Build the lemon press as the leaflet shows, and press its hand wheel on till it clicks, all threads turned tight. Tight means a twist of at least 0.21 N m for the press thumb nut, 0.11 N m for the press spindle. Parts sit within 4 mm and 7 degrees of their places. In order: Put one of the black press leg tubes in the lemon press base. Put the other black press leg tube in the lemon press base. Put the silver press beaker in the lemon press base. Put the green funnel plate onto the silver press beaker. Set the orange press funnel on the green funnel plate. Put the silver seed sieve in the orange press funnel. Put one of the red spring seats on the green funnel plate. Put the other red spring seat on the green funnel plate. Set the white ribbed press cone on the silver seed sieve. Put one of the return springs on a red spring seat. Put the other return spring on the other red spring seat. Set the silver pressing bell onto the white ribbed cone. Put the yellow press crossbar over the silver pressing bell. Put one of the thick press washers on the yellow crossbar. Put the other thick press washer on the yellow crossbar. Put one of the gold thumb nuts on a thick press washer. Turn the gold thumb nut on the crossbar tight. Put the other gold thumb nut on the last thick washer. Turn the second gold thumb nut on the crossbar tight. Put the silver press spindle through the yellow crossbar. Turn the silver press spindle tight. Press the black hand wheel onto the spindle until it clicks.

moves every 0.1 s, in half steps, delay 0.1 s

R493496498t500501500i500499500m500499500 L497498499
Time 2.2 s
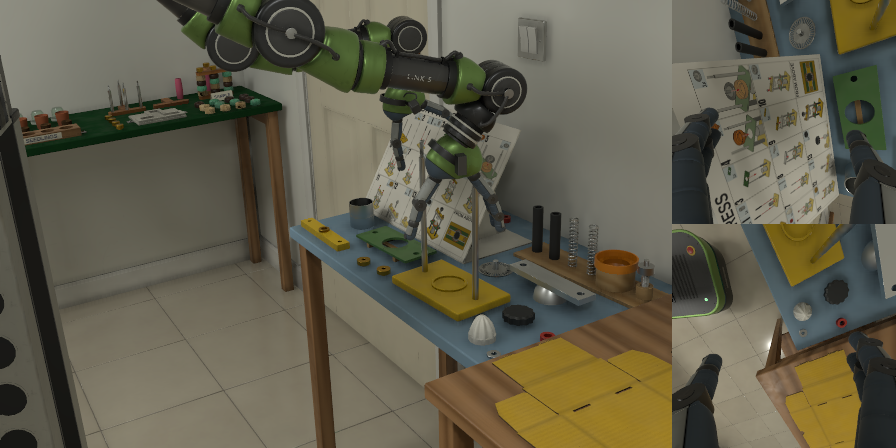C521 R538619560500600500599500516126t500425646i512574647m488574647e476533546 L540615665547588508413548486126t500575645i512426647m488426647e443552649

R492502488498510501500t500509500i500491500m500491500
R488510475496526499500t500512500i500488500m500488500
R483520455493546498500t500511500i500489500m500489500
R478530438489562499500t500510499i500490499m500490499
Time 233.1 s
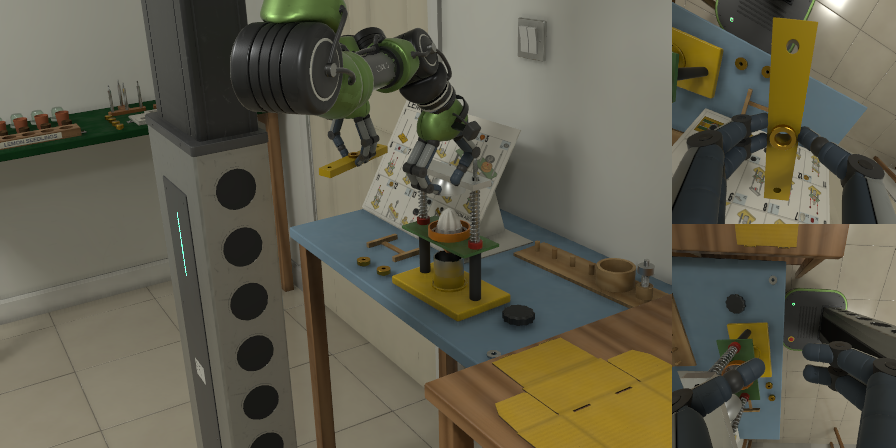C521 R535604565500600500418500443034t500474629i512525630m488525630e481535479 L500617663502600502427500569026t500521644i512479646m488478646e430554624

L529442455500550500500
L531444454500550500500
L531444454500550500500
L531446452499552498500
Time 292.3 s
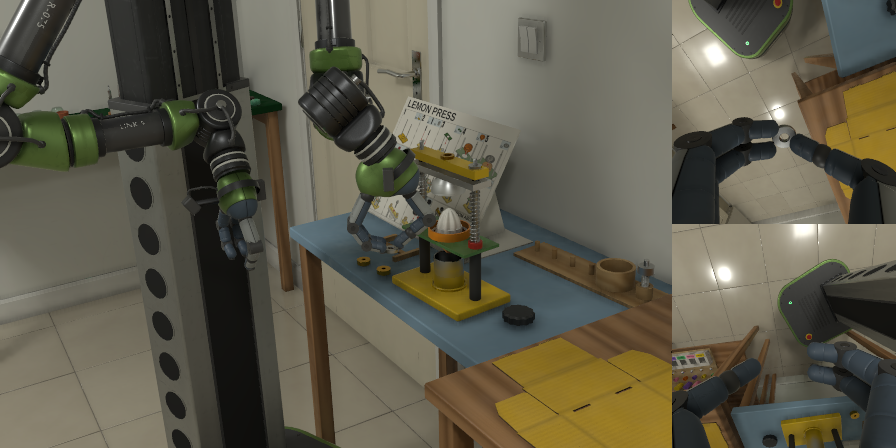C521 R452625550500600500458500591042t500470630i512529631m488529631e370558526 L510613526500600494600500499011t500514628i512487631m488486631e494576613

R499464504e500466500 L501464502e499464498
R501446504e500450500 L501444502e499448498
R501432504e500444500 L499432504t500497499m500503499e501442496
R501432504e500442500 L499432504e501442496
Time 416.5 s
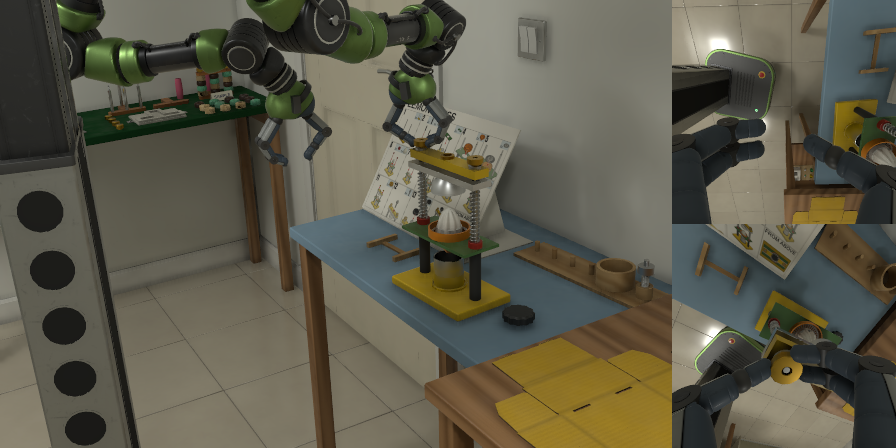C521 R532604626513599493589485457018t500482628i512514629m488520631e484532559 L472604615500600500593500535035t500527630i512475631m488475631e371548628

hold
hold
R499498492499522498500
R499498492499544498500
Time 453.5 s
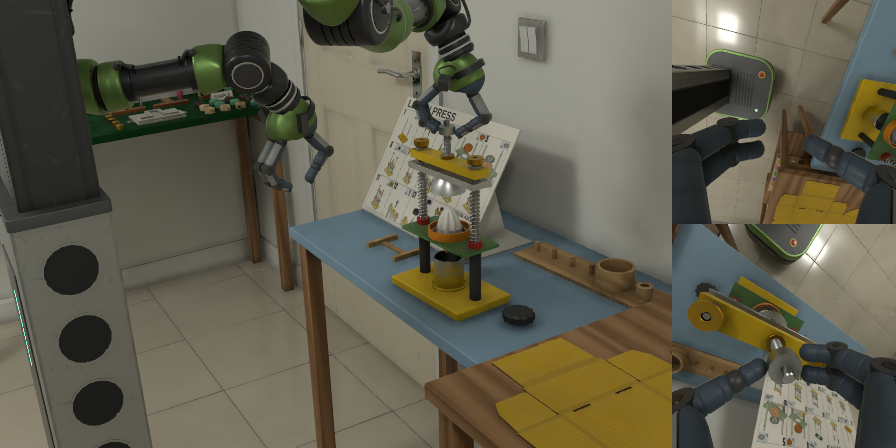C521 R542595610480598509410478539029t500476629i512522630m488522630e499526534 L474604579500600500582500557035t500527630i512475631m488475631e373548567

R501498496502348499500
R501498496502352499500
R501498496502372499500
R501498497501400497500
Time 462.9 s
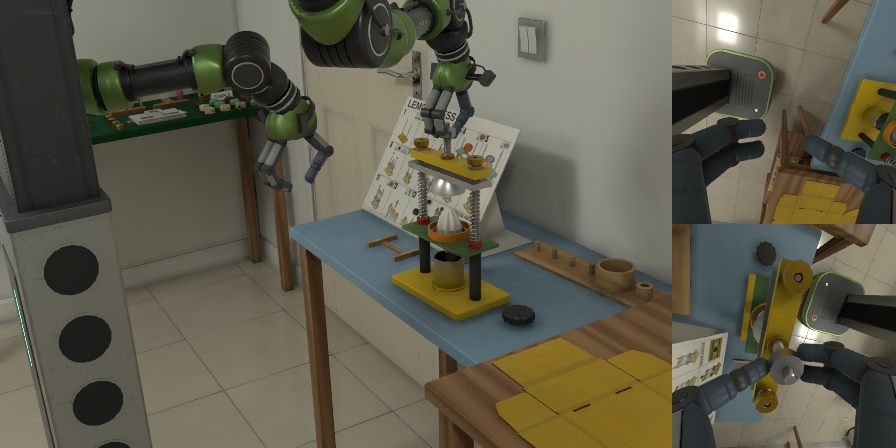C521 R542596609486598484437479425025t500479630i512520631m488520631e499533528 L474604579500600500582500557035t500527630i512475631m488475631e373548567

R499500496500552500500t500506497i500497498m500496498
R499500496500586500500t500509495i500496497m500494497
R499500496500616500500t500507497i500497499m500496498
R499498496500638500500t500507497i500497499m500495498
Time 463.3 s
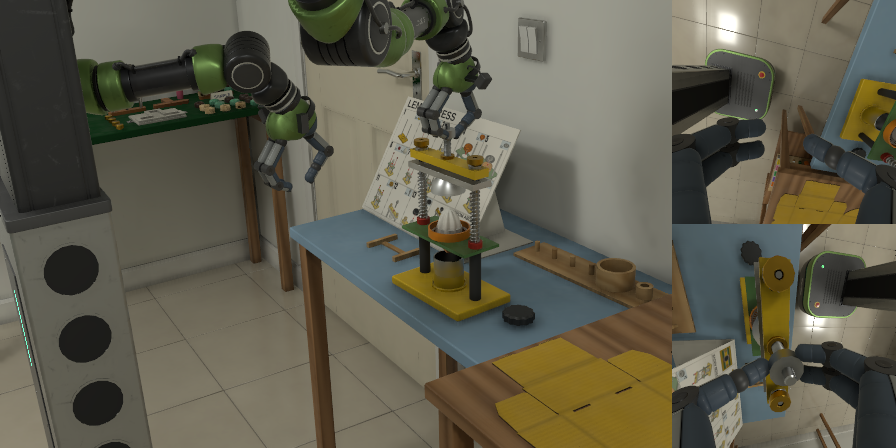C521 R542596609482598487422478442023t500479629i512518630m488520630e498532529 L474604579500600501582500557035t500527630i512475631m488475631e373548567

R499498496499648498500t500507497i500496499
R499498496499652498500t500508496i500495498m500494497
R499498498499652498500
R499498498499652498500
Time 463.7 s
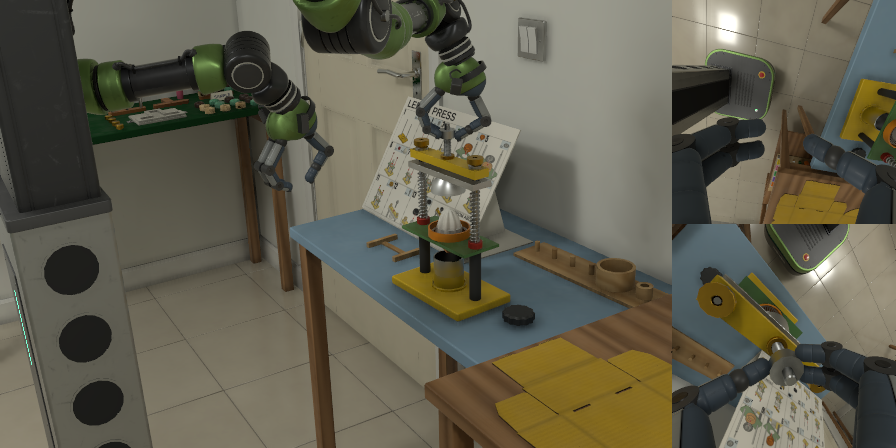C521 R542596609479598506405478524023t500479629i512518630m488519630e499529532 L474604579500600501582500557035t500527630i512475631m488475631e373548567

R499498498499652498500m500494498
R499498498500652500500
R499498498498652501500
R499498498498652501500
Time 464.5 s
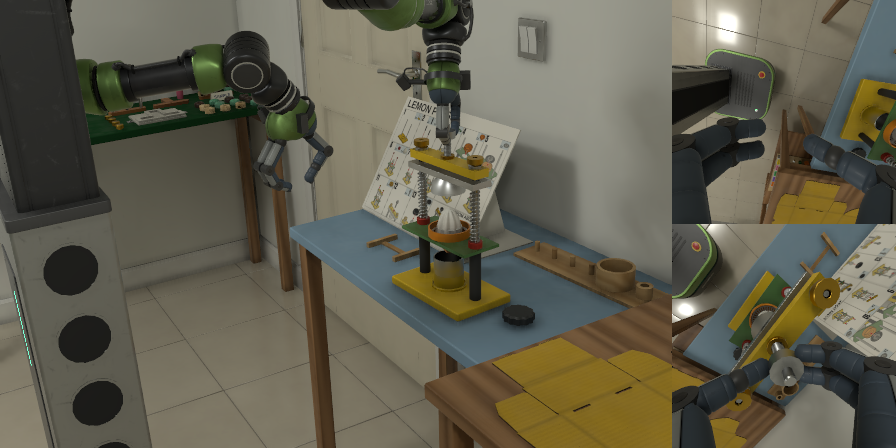C521 R542597609509598520533478592022t500479628i512518630m488519630e505515541 L474604579500600501582500557035t500527630i512475631m488475631e373548567

R501498497501652502500
R501498497501652502500
R501498497503654501500
R501498497503654501500
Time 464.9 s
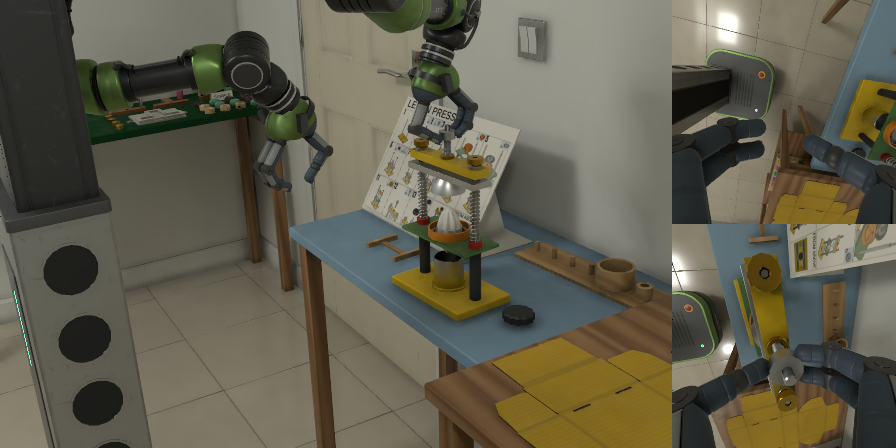C521 R542597609520598509586478546022t500479628i512518630m488519630e506516539 L474604579500600500582500557035t500527630i512475631m488475631e373548567

R501498497504654501500
R501498497504654501500
R501498497504654501500
R501498496504654501500
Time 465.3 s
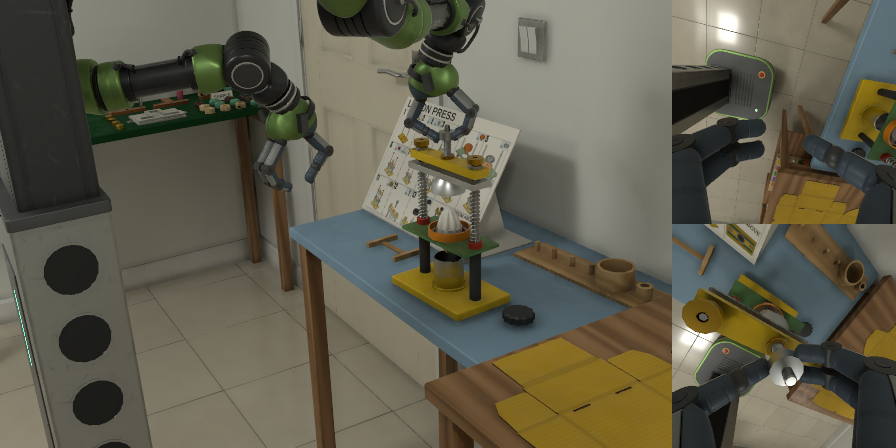C521 R543597609520597489587477457022t500479629i512518630m488519630e505524534 L474604579500600500582500557035t500527630i512475631m488475631e373548567

R501498496504652501500
R501498496504652499500
R501498496504648499500
R501498497504628499500
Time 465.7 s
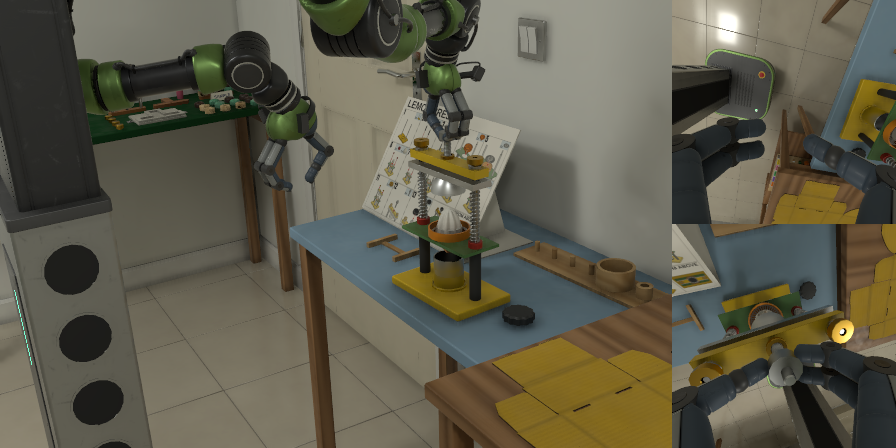C521 R542597609505597478526477406022t500479629i512518630m488518630e502530529 L474604579500600500582500557035t500527630i512475631m488475631e373548568

R501498497504602499500
R499498498503564497500
hold
hold
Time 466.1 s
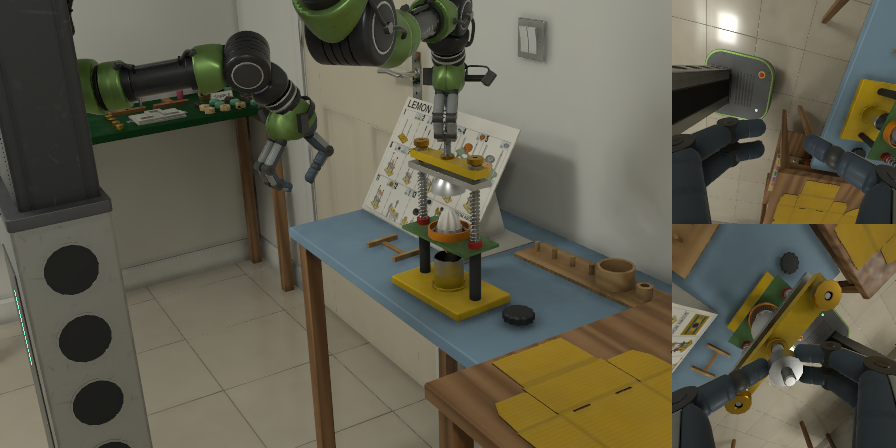C521 R542597609494597479477478405022t500479629i512518630m488518630e500532528 L474604579500600500582500557035t500527630i512475631m488475631e373548568

hold
R501496496502500499500
hold
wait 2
R499496496502498499500t500504498i500498499m500497498
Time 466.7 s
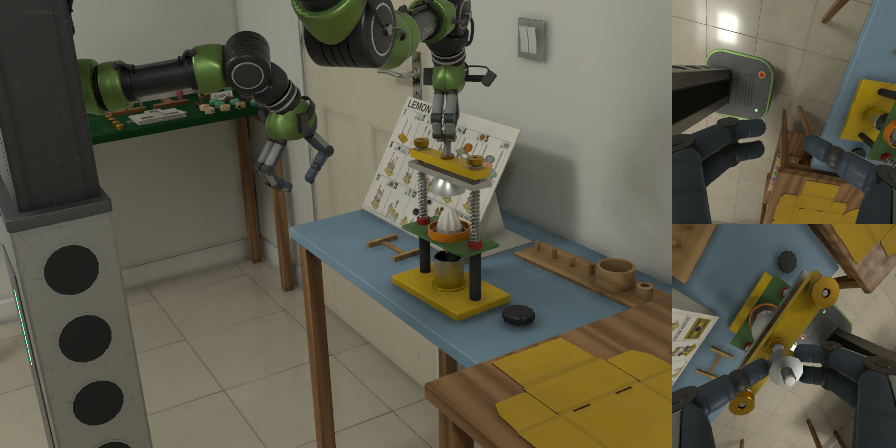C521 R542597609493598479472478407022t500479629i512518630m488518630e500532528 L474604579500600500582500557035t500527630i512475631m488475631e373548567

R499496496502492499500t500499500i500499500m500499500
R499498498500474500500t500498500i500502500m500502500
R499498498497448499500t500498500i500503500m500503500
R499498498496412499500t500498500i500503500m500503500
R499498498496382499500
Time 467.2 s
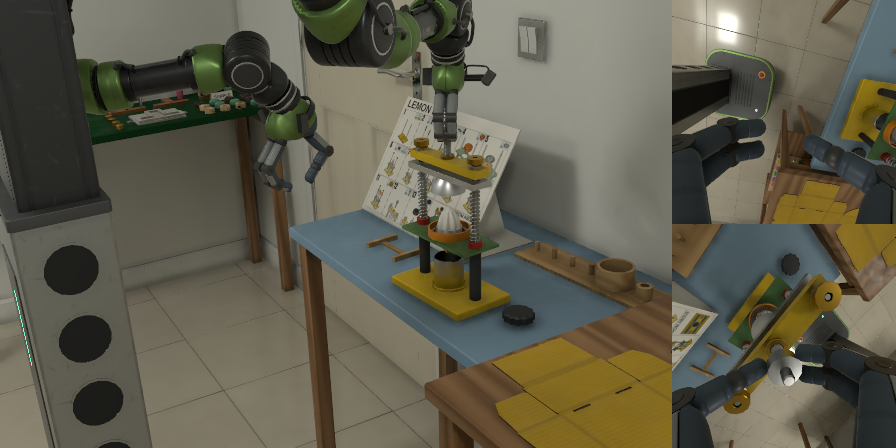C521 R542597608496598478482478404027t500476629i512519630m488520631e500532528 L474604579500600501582500557035t500527630i512475631m488475631e373548567

R499498498496362499500
R499498498497352499500
R499498498500348500500
R499498498501348502500t500501499
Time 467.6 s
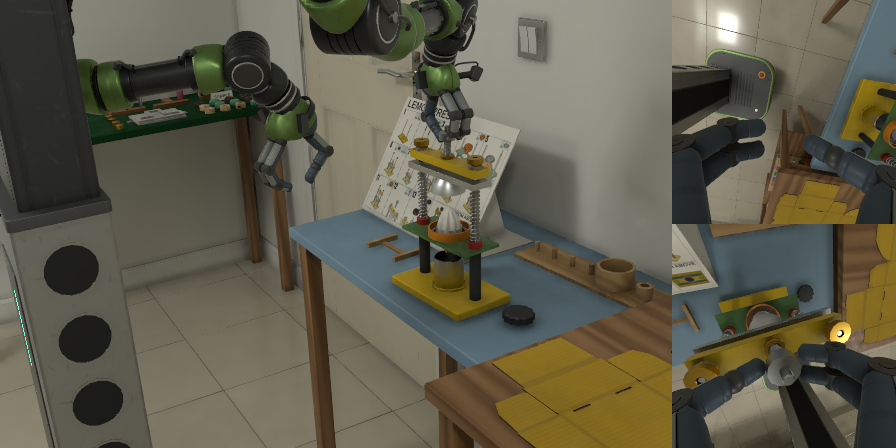C521 R543597608513597478547474416030t500475629i512521630m488522631e502528531 L474604579500600500582500557035t500527630i512475631m488475631e373548567

R499496498501348502500
R497498499501348502500
R497498499501348502500
R497498499501348502500
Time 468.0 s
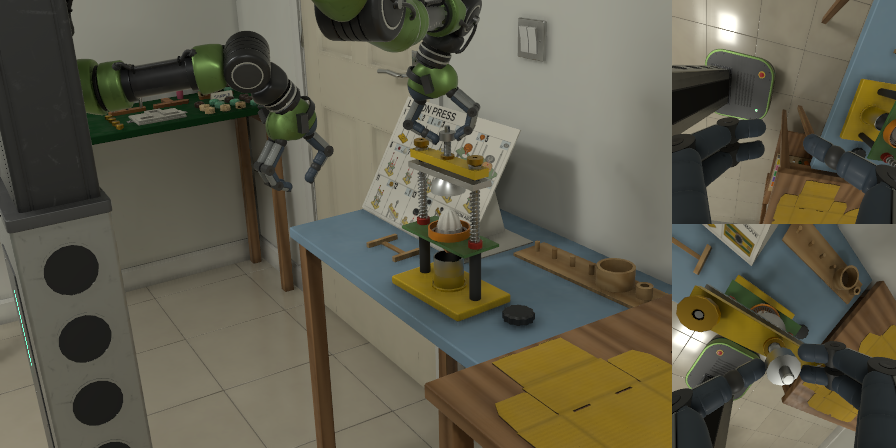C521 R543597609525597494594474479030t500475628i512521630m488522631e504524534 L474604579500600501582500557035t500527630i512475631m488475631e373548567

R497496499500348500500
R497496497498348501500
R497498497498348501500t500501500
R497498497498348501500
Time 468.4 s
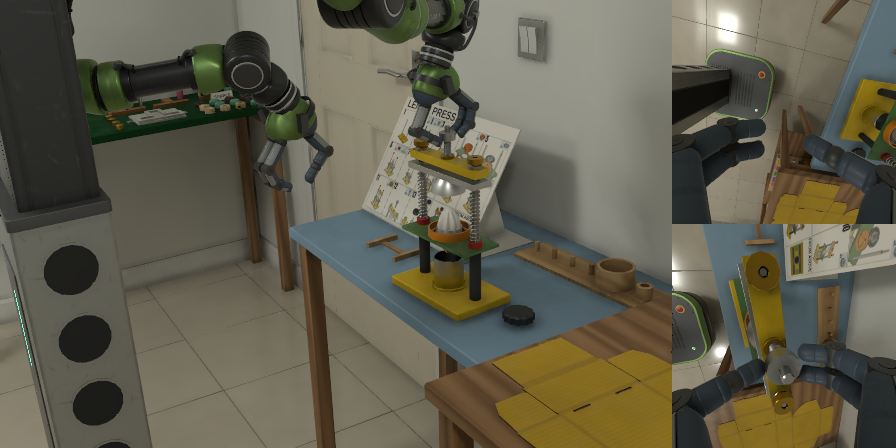C521 R543597609521597515578474557030t500475628i512521630m488522631e505521536 L474604579500600501582500557035t500527630i512475631m488475631e373548567

R496498495498348501500
R496498495498348501500
R498498494498348501500
R498498494498346501500
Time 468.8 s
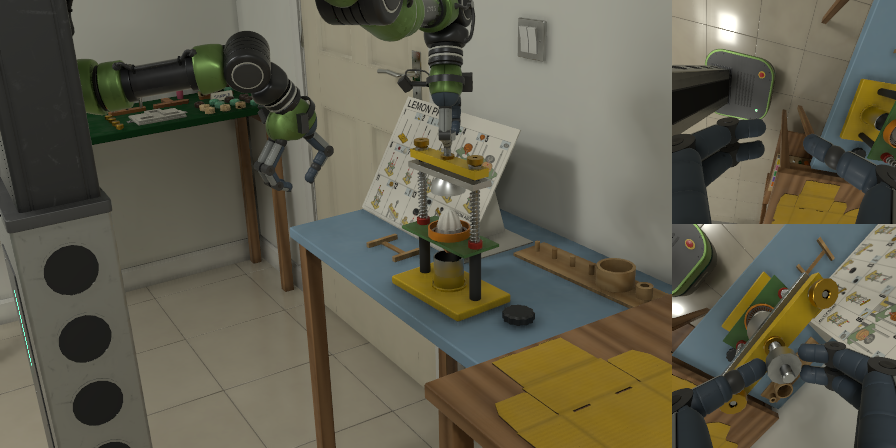C521 R543597610503597526510474596029t500475628i512521630m488522631e504520537 L474604579500600500582500557035t500527630i512475631m488475631e373548567

R498498494500346500500
R498498494499346498500t500501500
R498498494499348498500
R499498496499348498500
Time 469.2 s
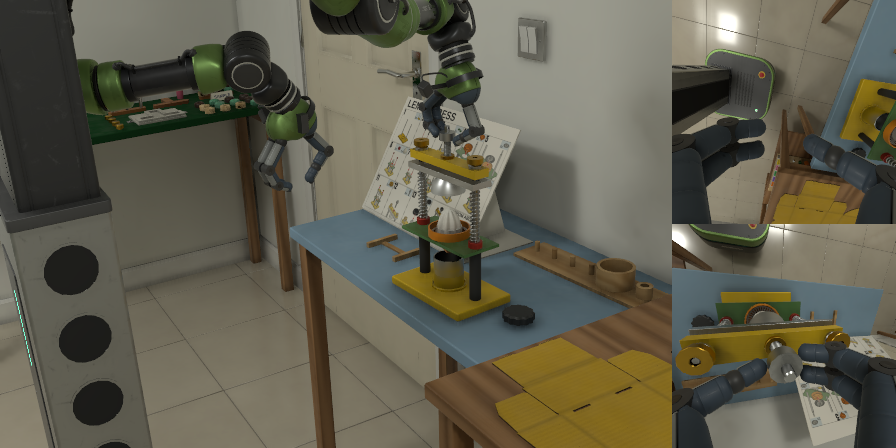C521 R542597610482597519435474571029t500476628i512521630m488522631e502524535 L474604579500600500582500557035t500527630i512475631m488475631e373548567

R499498496499348498500
R499498496502348499500
R501498496502348499500
R501498496501352497500
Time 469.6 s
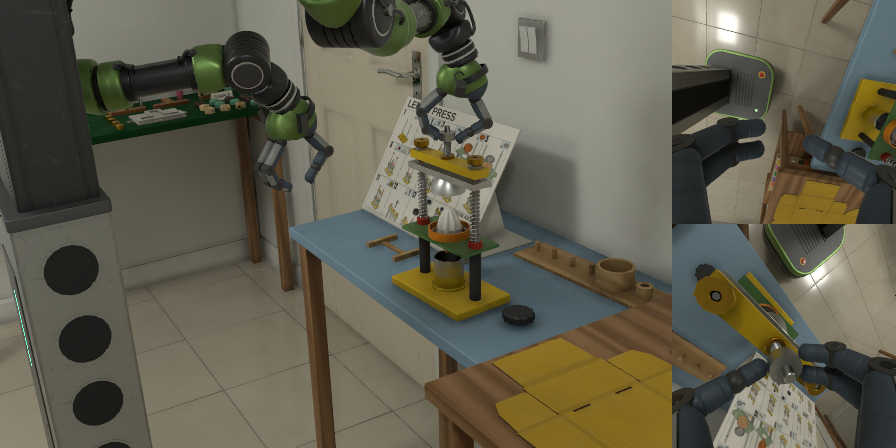C521 R542597609474597499403474499028t500476628i512521630m488522631e500527533 L474604579500600501582500557035t500527630i512475631m488475631e373548567

R501498497501372497500
R501498497501400497500
R501498497502438499500
R501498496502468499500
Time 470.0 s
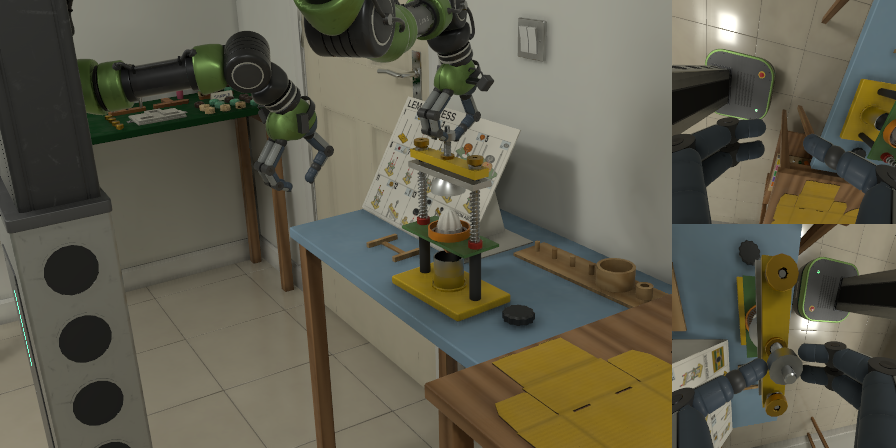C521 R542597609481597482429474434028t500476628i512521630m488522631e500530531 L474604579500600500582500557035t500527630i512475631m488475631e373548567

R501498496
hold
Ri500502500m500502500
Rt500500501
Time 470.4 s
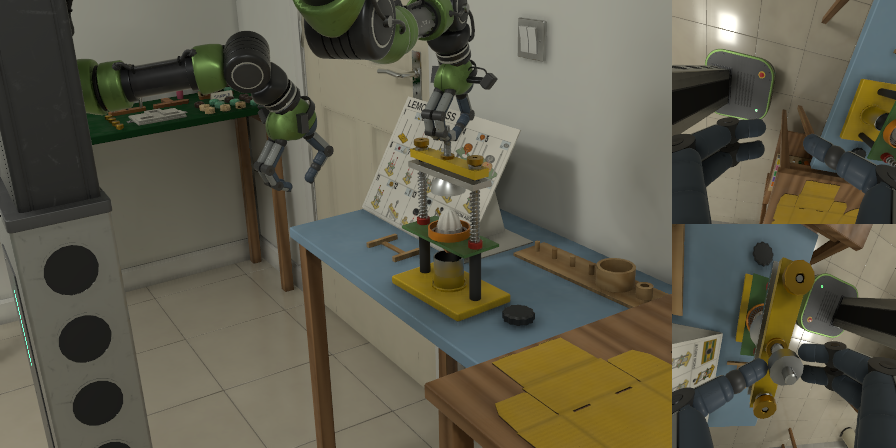C521 R542597609484597481439475424028t500477628i512521630m488522631e500530530 L474604579500600500582500557035t500527630i512475631m488475631e373548567

R499498496500502500500t500504501i500495500m500495500
R499498496500504500500i500495500m500495500
R499498496500506500500t500502500m500495500
R499498496500506500500i500501500m500499500
R499500496500518500500t500507496i500496498m500495497
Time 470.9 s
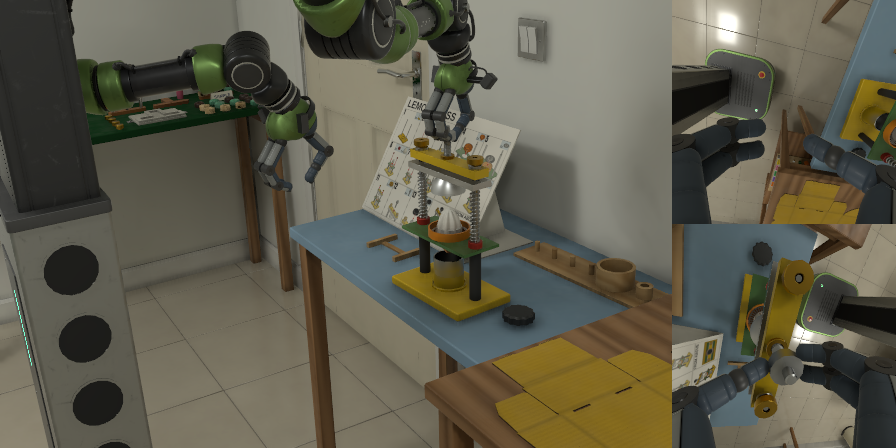C521 R542597609484597481438475426025t500478630i512519631m488520631e500530530 L474604579500600500582500557035t500527630i512475631m488475631e373548567

R499500496500536500500t500514492i500491496m500490495
R499500496500568500500t500518489i500487494m500487493
R499498496500602500500
R499498496500630500500t500516491m500487494
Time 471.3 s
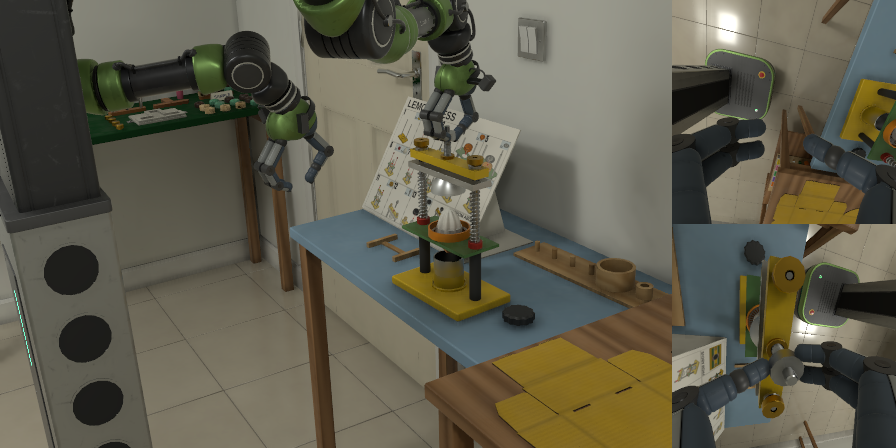C521 R542597609481597484426475437022t500480628i512518630m488519630e500530530 L474604579500600500582500557035t500527630i512475631m488475631e373548567

R499498496500644500500
R499498496499650498500
R499498496499652498500
R499498498499652498500
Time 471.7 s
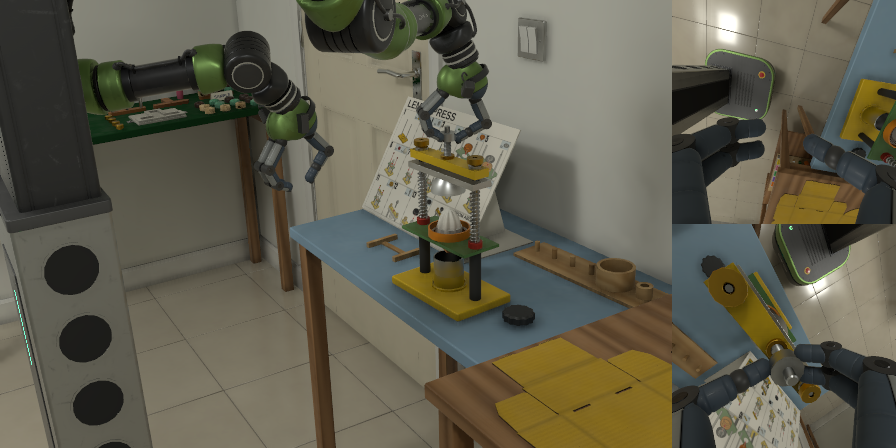C521 R542598609474596498404474493021t500480628i512518630m488519630e500528532 L474604579500600501582500557035t500527630i512475631m488475631e373548567

R499498498499652498500
R499498498499652498500
R499498498500652500500
R501498497500652500500
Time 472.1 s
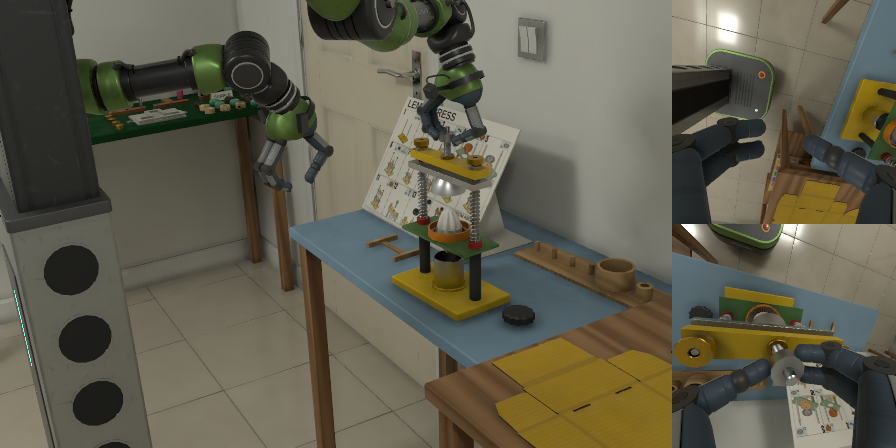C521 R542598609484597520438474574021t500480628i512518630m488519630e501524535 L474604579500600501582500557035t500527630i512475631m488475631e373548567

R502498499498652501500
R501498497498652501500
R501498497501652502500
R501498497501652502500
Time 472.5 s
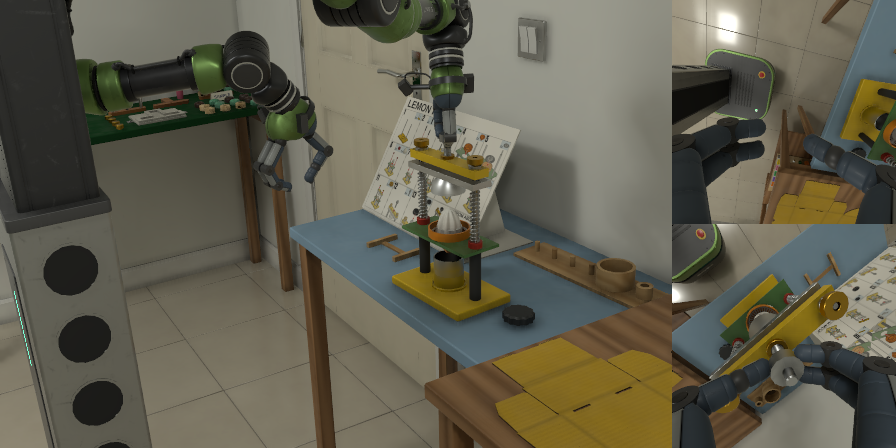C521 R542598609502597525504475597021t500480628i512518630m488519630e503520538 L474604579500600501582500557035t500527630i512475631m488475631e373548567

R503498497501652502500
R503498497501652502500
R503498497501654502500
R503498497503654501500
